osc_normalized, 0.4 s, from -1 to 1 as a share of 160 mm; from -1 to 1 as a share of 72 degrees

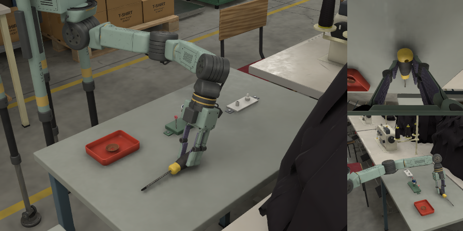R 821 -362 30, -13 -35 -93, 94 -34 0, 33. Base. Camera 1233 -1251 725, -39 77 -50, 90 44 -2

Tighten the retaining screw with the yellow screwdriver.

[0.000, 0.001, -0.013, 0.002, 0.003, 0.002, 0.24, 0.000, 0.000, 0.000]
